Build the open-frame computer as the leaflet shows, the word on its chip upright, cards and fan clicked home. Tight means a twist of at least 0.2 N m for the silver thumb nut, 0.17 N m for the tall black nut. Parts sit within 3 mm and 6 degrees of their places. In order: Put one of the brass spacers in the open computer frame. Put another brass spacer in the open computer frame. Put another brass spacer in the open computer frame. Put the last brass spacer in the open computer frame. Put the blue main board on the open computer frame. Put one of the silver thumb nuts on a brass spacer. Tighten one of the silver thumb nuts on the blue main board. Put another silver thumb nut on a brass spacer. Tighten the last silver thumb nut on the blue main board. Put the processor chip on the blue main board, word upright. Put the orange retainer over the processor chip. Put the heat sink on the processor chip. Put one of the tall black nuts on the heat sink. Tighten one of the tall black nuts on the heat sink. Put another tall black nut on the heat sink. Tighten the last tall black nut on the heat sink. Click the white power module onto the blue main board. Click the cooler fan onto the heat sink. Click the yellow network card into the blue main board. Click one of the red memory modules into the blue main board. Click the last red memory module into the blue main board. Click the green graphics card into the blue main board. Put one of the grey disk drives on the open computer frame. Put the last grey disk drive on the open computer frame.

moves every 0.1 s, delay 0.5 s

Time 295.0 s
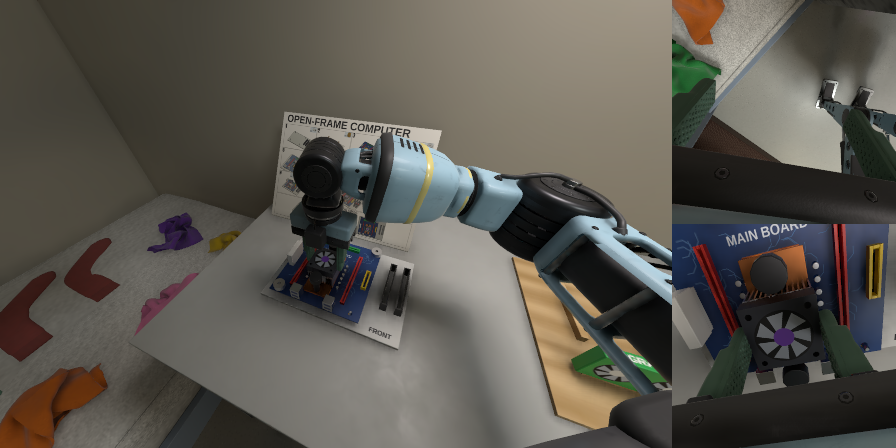C542 R493598328500600500592501461057e566552309 L374592265500600500599500517110e355548192

R500517500
R500516500
R500512500
R500506500
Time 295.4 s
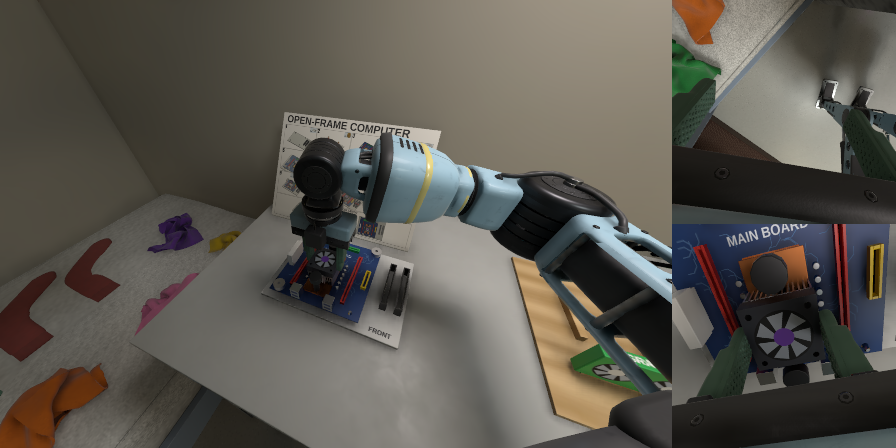C542 R493599328500600501592501461057e566552309 L374592266500600500599500517110e355548192

R500503500
R500500500
R500499500
hold
hold
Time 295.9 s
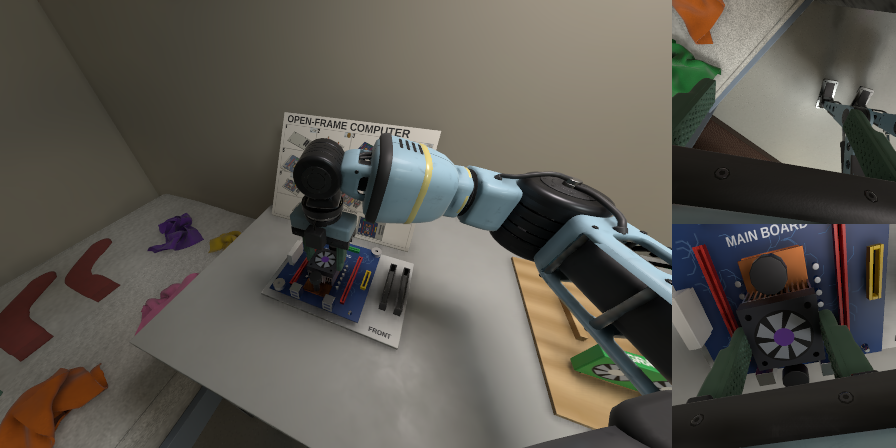C542 R493598328500600501592500461057e566552309 L374592265500600500599500517110e355548192

R500499500499500500510
hold
hold
hold
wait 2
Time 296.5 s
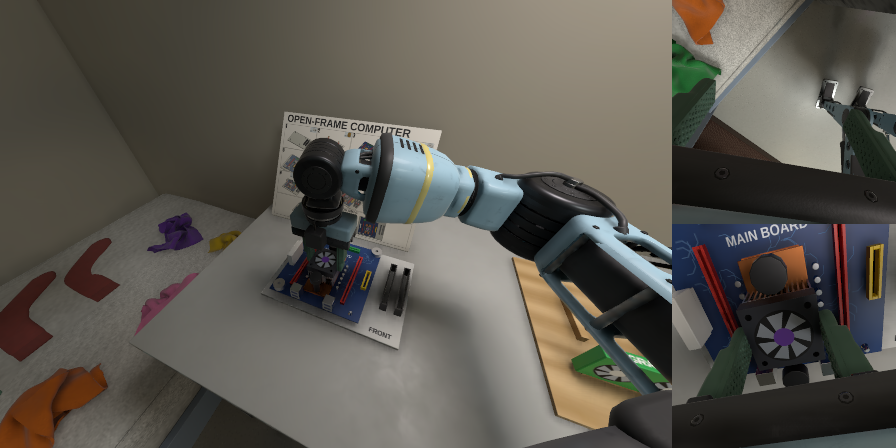C542 R493598328500600501592500461058e566552309 L374592265500600500599500517110e355548192

R500492500
R502483500
R510476497
R522475494
R536482491e537490495
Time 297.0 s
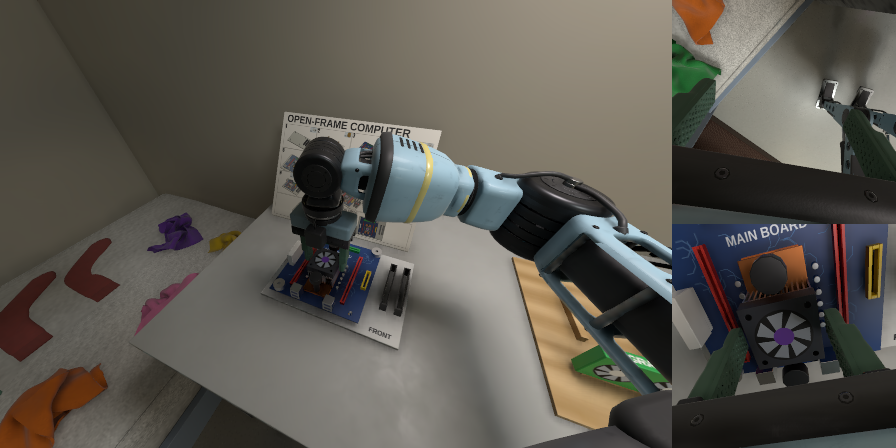C542 R493598328500600500592500461067e566552309 L374592265500600500599500517110e355548192

R547491488500500500460
R552497487500500500460
R553501486500500500460
R553502485500500500471
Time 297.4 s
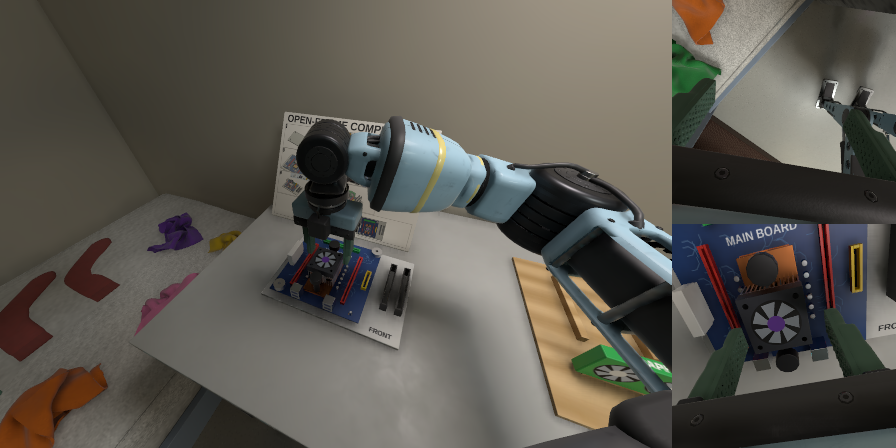C542 R498589326500600500592500461067e571548309 L374592265500600500599500517110e355548192

R553503485
R553503485
R552502485e547499468
R552502484499499499500e545497464
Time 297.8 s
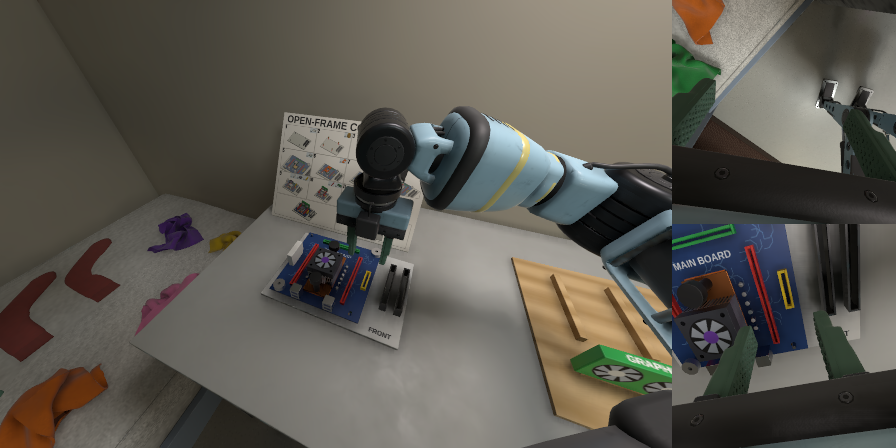C542 R519587320499600501592501461035e592548303 L374593265500600500599500517110e355548192

R552502484
R552502484
R552502483
R552502482
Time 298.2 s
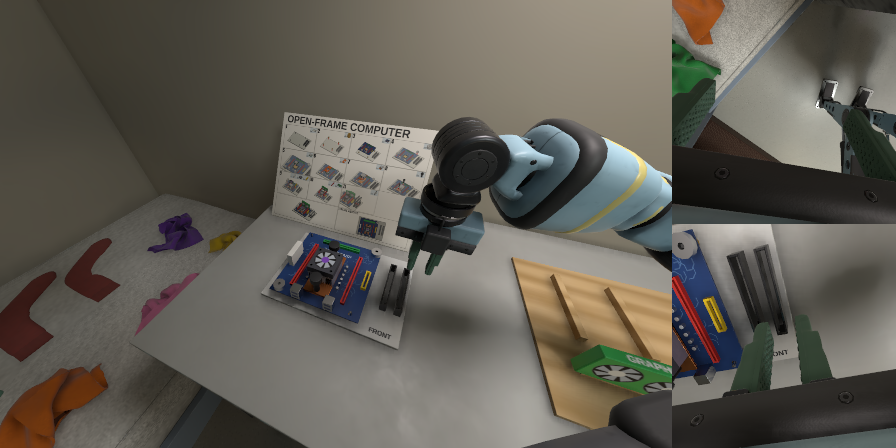C542 R542588313499600501592501461021e614549291 L374592265500600500599500517110e355548192

R552502482
R552502482
R551502481
R551502480
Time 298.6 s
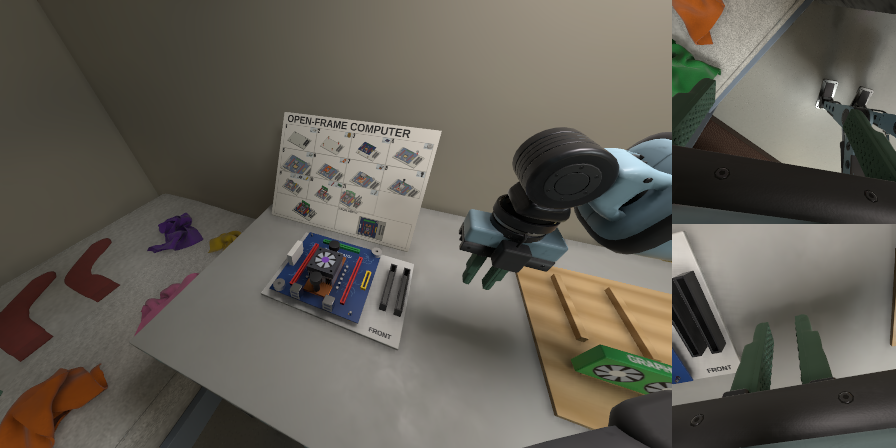C542 R565589306500600501593500462021e631549271 L374592265500600500599500517110e355548192

R551502480e510496442
R551502480e505498444
R550502479e501497446
R550502477e497498450
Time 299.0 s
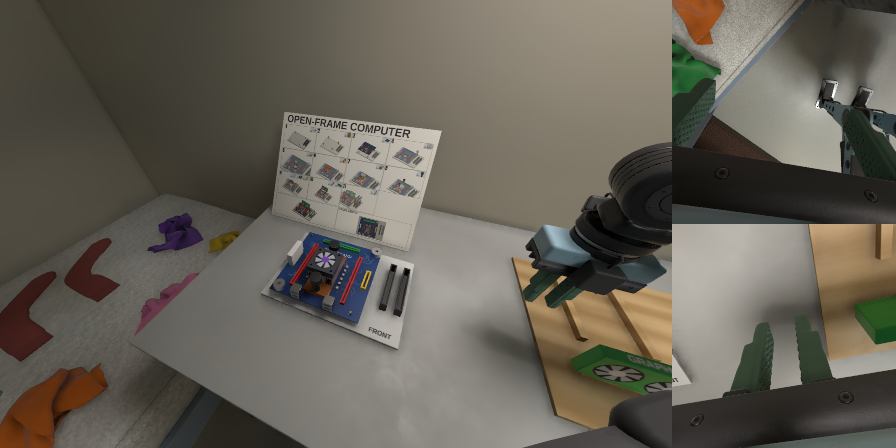C542 R587590297500600500593500462021e643547246 L374592265500600500599500517110e355548192

R550502476500499500500e494499453
R549502476e492498458
R548502475e491500463
R548502474
